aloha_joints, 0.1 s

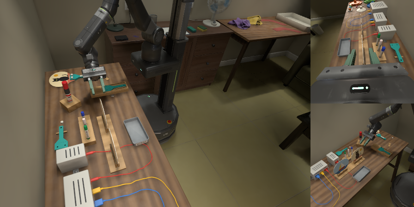R joints -19 46 81 79 54 64, 558 340 179, 11 87 -48, 99 -13 -2, 40. Torso joints 462. Base. Camera 720 1051 781, -42 -59 -69, -86 51 9
[-0.323, 0.807, 1.410, 1.378, 0.938, 1.123, 0.36, 0.462, 0.000, 0.000, 0.000]

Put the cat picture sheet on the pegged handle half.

[-0.347, 0.843, 1.395, 1.407, 0.914, 1.101, 0.36, 0.462, 0.000, 0.000, 0.000]
